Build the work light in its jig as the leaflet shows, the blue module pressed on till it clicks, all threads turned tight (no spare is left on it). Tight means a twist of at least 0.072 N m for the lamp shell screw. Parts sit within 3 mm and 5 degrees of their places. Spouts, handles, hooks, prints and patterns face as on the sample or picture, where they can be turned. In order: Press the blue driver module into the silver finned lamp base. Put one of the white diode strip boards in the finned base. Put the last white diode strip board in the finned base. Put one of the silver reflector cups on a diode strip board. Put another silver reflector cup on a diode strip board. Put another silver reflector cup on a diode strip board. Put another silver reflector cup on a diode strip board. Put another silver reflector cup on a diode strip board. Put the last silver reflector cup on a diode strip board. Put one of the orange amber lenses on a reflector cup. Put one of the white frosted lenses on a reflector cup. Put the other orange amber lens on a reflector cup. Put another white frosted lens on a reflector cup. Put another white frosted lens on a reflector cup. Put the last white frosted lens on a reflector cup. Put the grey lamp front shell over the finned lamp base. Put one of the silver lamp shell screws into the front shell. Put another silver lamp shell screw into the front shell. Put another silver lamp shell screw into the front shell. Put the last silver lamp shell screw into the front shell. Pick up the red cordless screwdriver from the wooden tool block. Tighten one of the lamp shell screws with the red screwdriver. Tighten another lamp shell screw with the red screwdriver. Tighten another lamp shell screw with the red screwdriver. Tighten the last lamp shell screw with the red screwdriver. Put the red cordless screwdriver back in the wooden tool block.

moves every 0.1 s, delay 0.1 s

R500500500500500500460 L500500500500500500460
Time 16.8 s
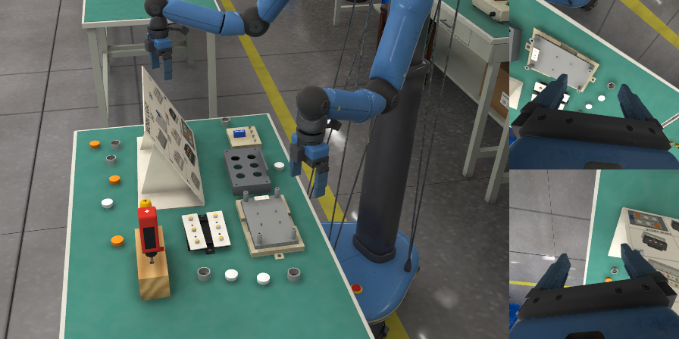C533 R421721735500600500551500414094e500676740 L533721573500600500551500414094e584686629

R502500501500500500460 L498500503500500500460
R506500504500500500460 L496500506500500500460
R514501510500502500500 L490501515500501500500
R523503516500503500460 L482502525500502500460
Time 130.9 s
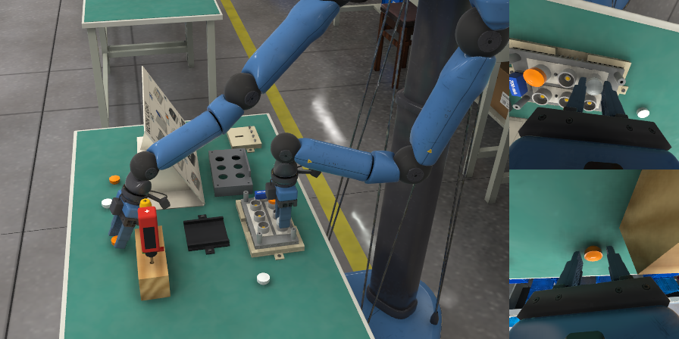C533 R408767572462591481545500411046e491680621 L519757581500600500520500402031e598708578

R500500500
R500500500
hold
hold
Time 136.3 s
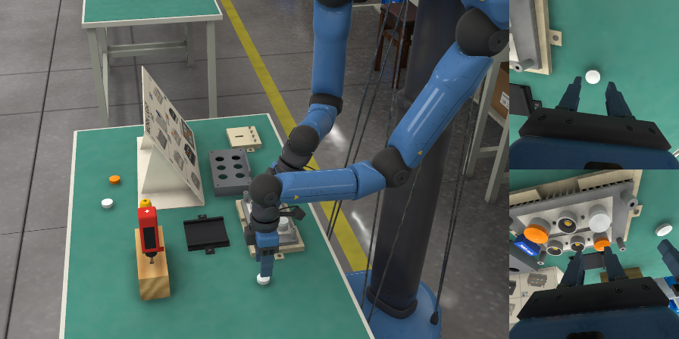C533 R507749587462592489525499403038e555711670 L506757536500600500520500402046e581700563

R507499550505490488500
R507500553506489487500
R507500554506489487500
R507500552506490488500
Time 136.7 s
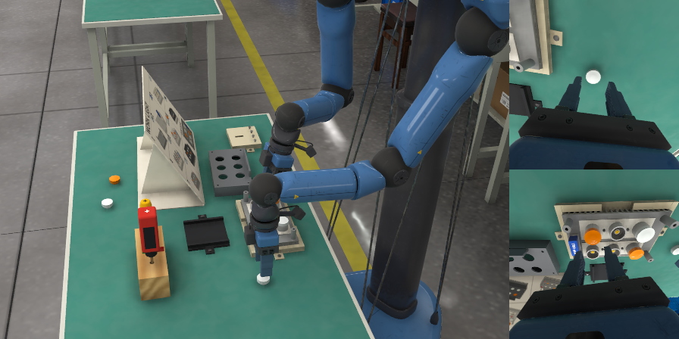C533 R509749610482598491540499408038e568707679 L506757537500600500520500402046e581700563

R506501548506491489500
R505501539506492491500
R504500529505494494500
R501500518503497497500
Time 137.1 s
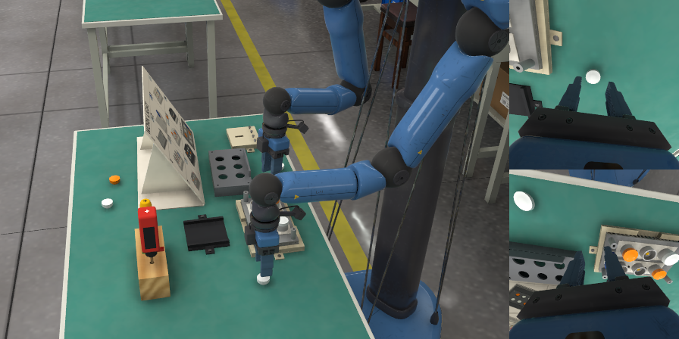C533 R512749629498600497552499415038e578705676 L506757537500600500520500402046e581700563

R500501509502499499500
R500500504
hold
hold
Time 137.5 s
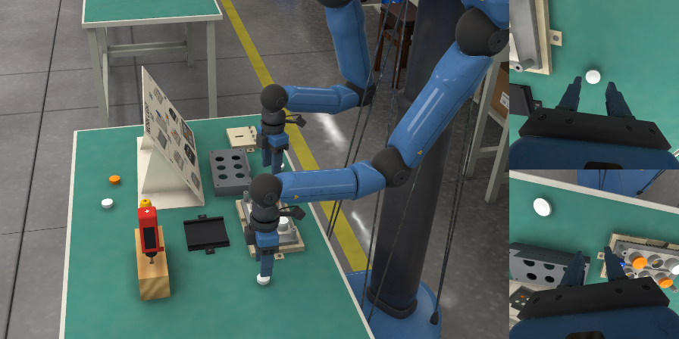C533 R512749633500600500554500416038e579705675 L506757537500600500520500402046e581700563

hold
L500504501
L500509501
L500517501
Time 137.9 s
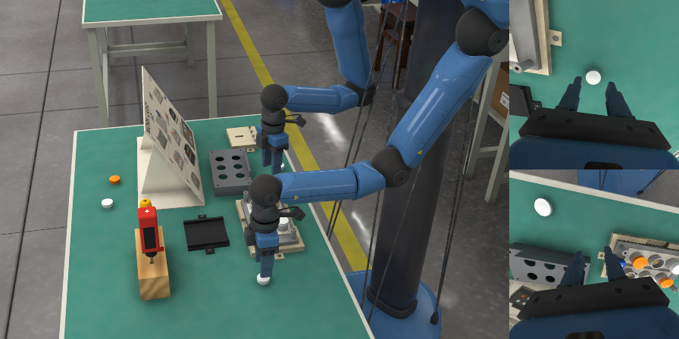C533 R512749633500600500553500415038e579705675 L506759537500600500520500402046e581700563

L500523501
L500519501
L500512501
R500500500
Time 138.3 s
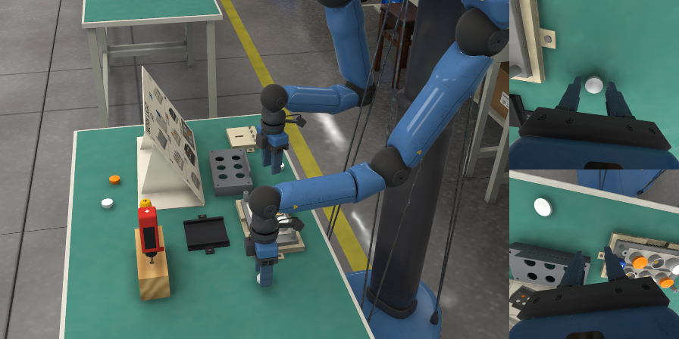C533 R512749633500600500553500415038e579705675 L505767537500600500520500402046e581700563

L501501500
L501500500500500500483
hold
hold
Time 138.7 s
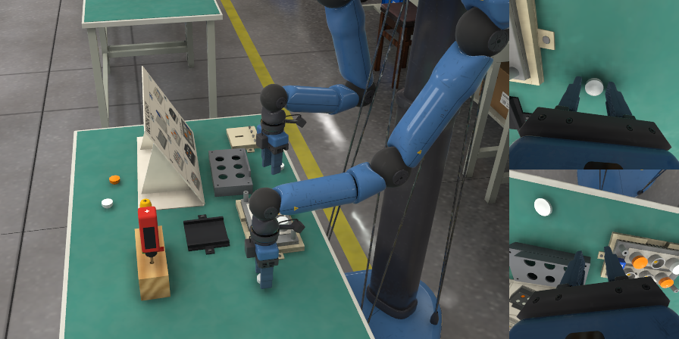C533 R512749633500600500553500415038e579705675 L506768537500600500520500402046e581700563

hold
hold
hold
L500498500
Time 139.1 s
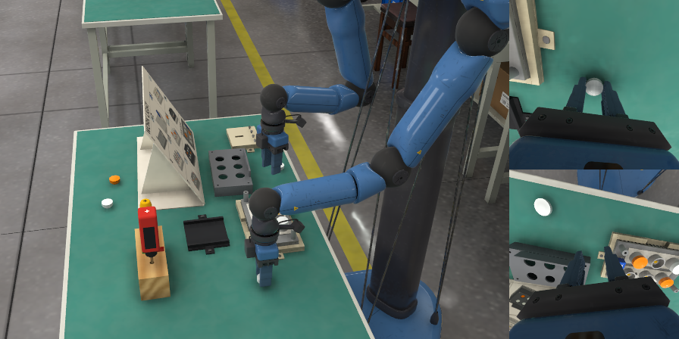C533 R512749633500600500553500415038e579705675 L506768537500600500520500402031e581700563

L500494500500500500497
L500489500500500500497
L500484501
L500479504
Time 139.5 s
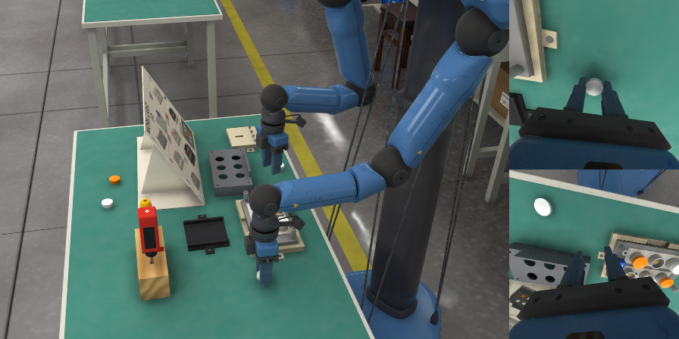C533 R512749633500600500553500415038e579705675 L506763537500600500520500402031e581700563

L499474514
L498472524
L498477533
L498484540
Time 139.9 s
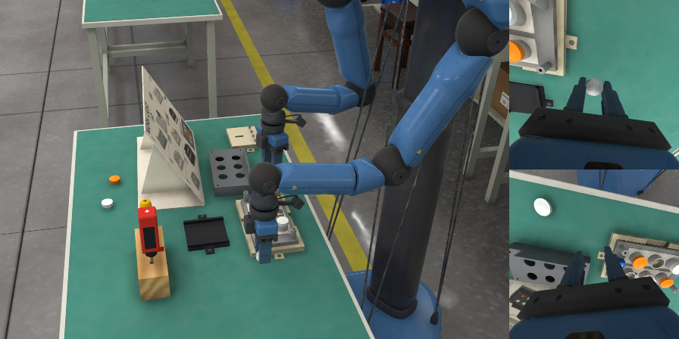C533 R512749633500600500553500415038e579705675 L505752547500600500520500402031e582701567

L497490545
L496495548
L496498549
L497499549
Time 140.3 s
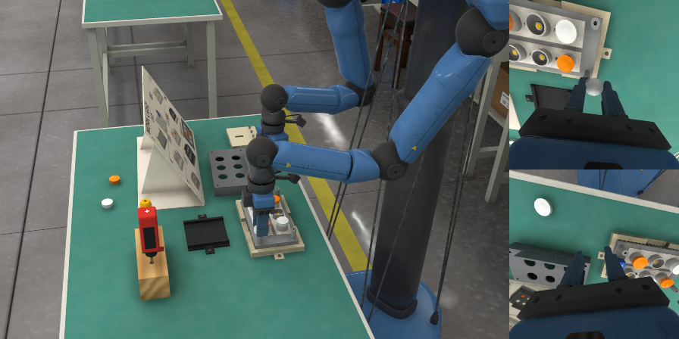C533 R512749633500600500553500415038e579705675 L503749568500600499520499402031e582702574

L497499546
L497500541
L498500532
L499500523
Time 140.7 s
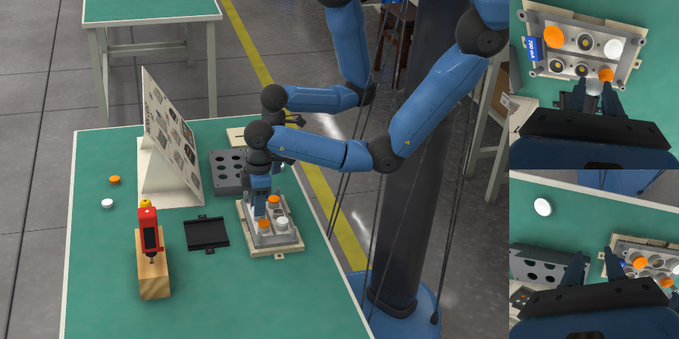C533 R512749633500600500553500415038e579705675 L502749586500600499520499402031e581701580

L499500513
L499500505
hold
L500499501
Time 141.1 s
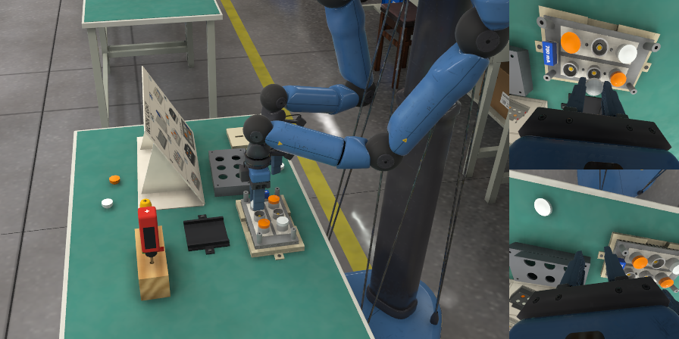C533 R512749633500600500553500415038e579705675 L502749590500600500520500402031e580701582

hold
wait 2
L503503501
L506506501
L506513501500500501500
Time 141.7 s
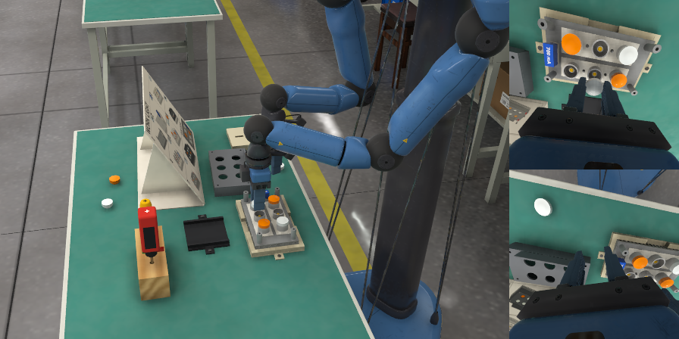C533 R512749633500600500553500415038e579705675 L503750590500600500520500402031e581702582

L504518501
L502515501
L500509500500500500507
hold
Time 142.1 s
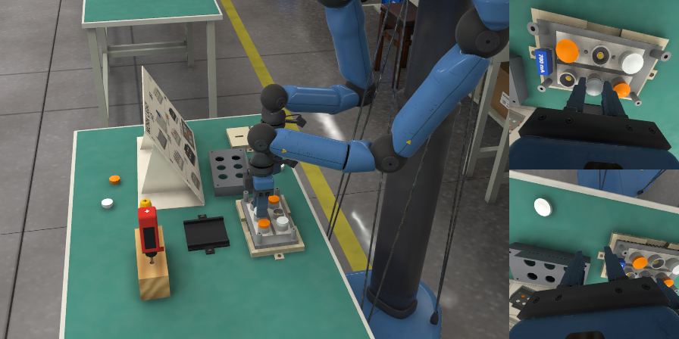C533 R512749633500600500553500415038e579705675 L504757591500600500520500402031e583702582

L500501500
L500500500
hold
hold
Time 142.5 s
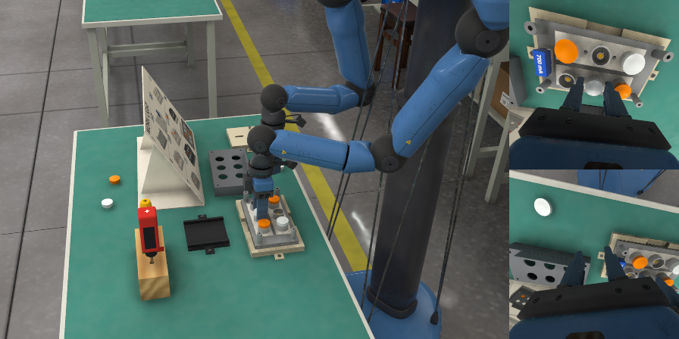C533 R512749633500600500553500415038e579705675 L504757591500600500520500402038e583702582

L500498500
L500492500
R501500499 L501487499
R502499496 L504486494
R505499492500500500508 L509488487500499501508
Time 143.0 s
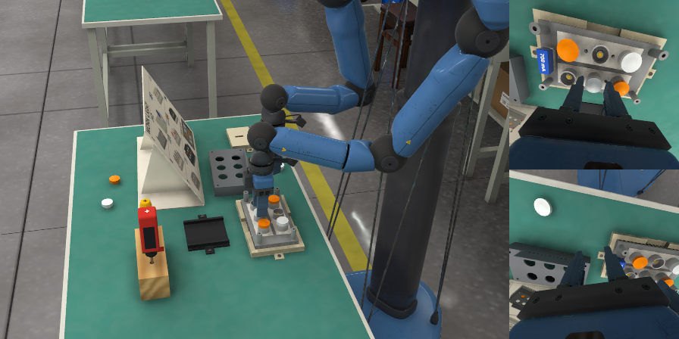C533 R512749633500600500553500415038e578705675 L504753590499600500520500402038e584703581

R510499483 L516491477500499503500
R515499474 L522493467499499505500
R519499466 L525496462499499506500
R522499461 L525498460498499506500
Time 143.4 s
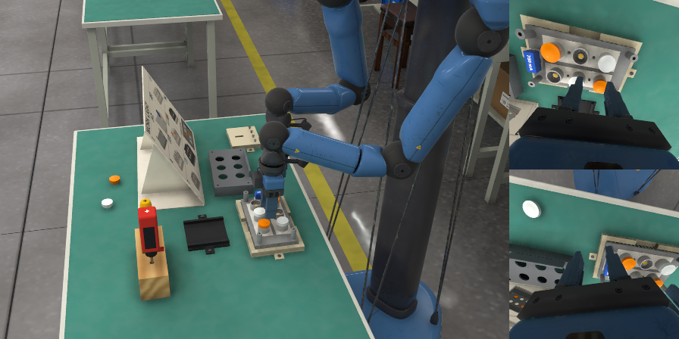C533 R517749624500600500553500415046e571706680 L512749579494600499522501402046e596708577

R523499459 L525500460498498506500
R524499458 L526500460498498506500
R524500457 L527500459498498506500
R525500455 L528500457498498506500
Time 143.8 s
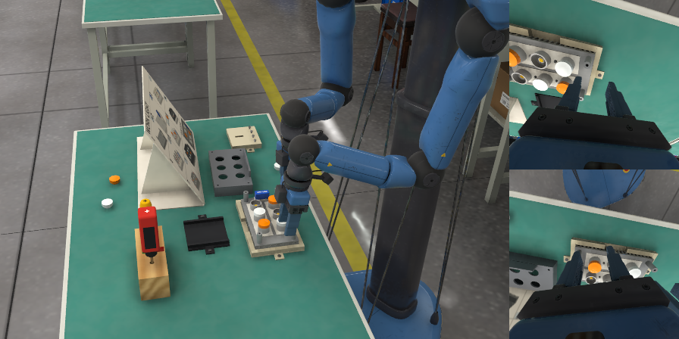C533 R528749605499600500553501415046e557710675 L523749561484599497524501403046e611711575

R525499455 L528500456498499506500
R525499455 L528500456498499507500
R525500455 L528500457498498507500
R525500456 L528500457498498506500
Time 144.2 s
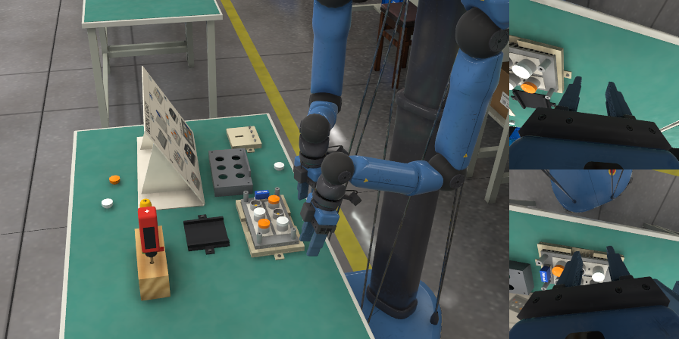C533 R539749586499600500553501415046e551712660 L536749541474596494526501403046e623712577

R523499459 L528500457497498506500
R520499462 L528500457497498506500
R516500470500500499500 L526499459497499506500
R512500479 L523500463498499506500
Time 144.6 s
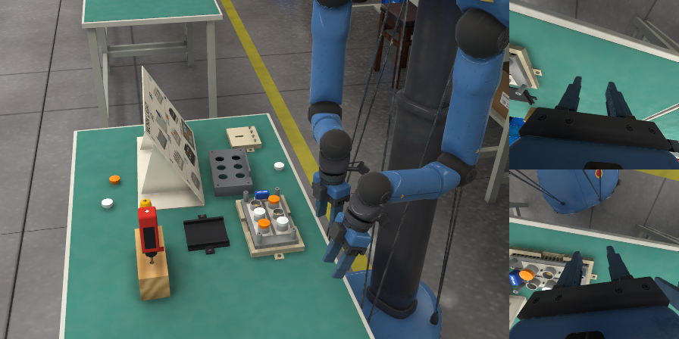C533 R549749568499600501553501415046e550711644 L549749522465593490528501404046e627712581

R506499488 L519500471498498504500
R503499495 L513499479499499502500
L507499488499500501500
L503500494
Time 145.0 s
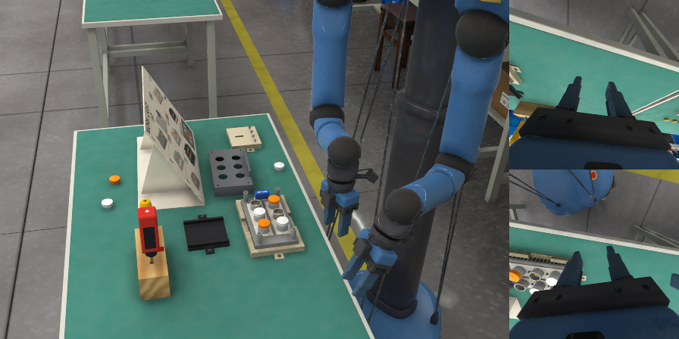C533 R552749564500600501553501415046e551710641 L556749510459591488529501404046e626712581

hold
hold
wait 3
R500500500 L500499501
hold
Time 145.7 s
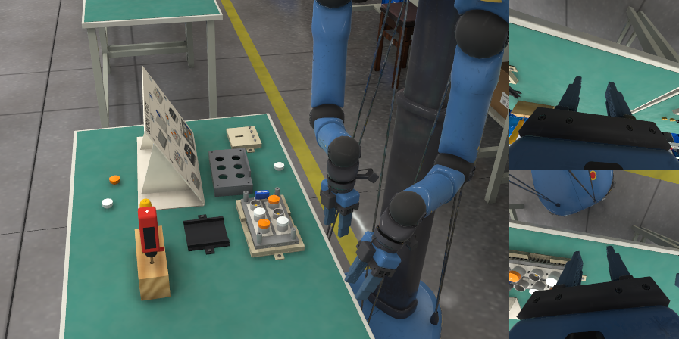C533 R552748564500600500553500415046e551710641 L557749510459591487530500404046e626712581

hold
hold
B500500498
B500500493
B500500486
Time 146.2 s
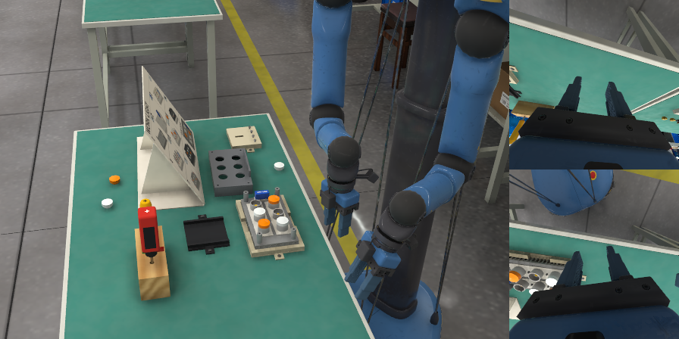C533 R552749564500600501553500415046e551710641 L556749510459591488529500404046e625712581

B501500479
B501500472
L500500500 B502501465
B502501458
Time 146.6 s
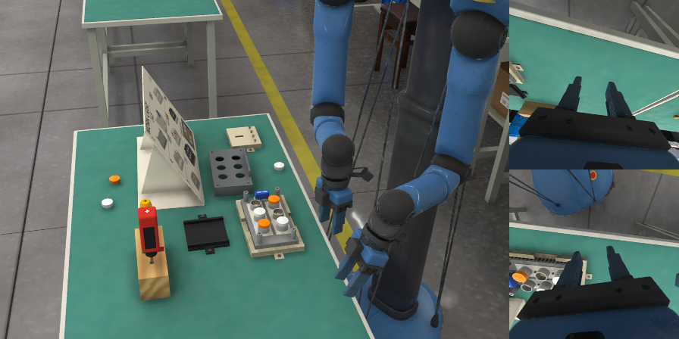C533 R547749568500600500547500412046e552710645 L547749513458591491522500402046e621712579

B502501452
B502500446
B503501441
B503501436
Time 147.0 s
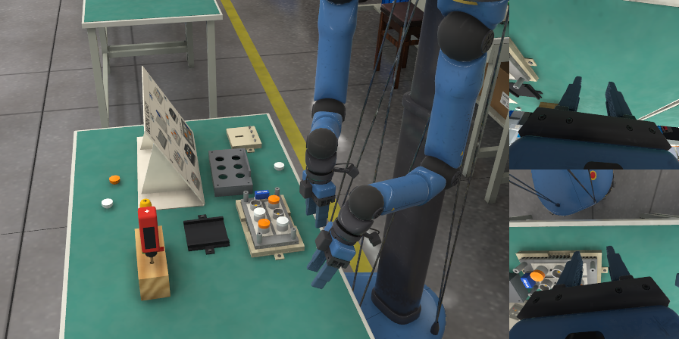C533 R537749576500600501532500405046e554710652 L529749522458590497507500400046e611712575

B503501432
B503501429
B503501425
B503501422
